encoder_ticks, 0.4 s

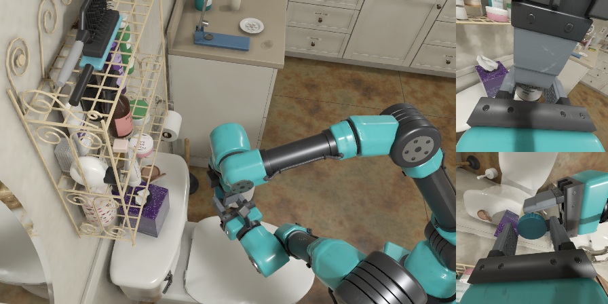R joints -31 41 76 -18 74 166, 650 4 628, 0 -1 -100, -78 62 0, 60. L joints -23 34 125 -8 -59 -14, 644 7 590, 85 -53 0, -53 -85 0, 47. Camera 471 542 1560, 19 -56 -81, -91 -42 8
1691,2516,2913,1843,2895,3941,60,1783,2435,3471,1956,1379,1886,47

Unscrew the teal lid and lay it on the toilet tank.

1693,2516,2922,1842,2886,3942,60,1783,2434,3471,1956,1379,1886,41
